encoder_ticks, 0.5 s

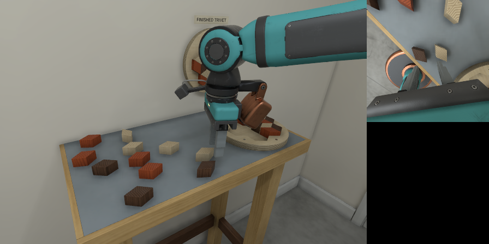R joints -42 -21 123 -1 78 143, 342 247 68, 0 -1 -100, 98 -20 1, 45. Camera -51 461 342, 85 -28 -44, -30 -95 2
1574,1808,3448,2040,2938,3679,45

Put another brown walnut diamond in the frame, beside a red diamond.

1525,1824,3445,2048,2925,3721,45
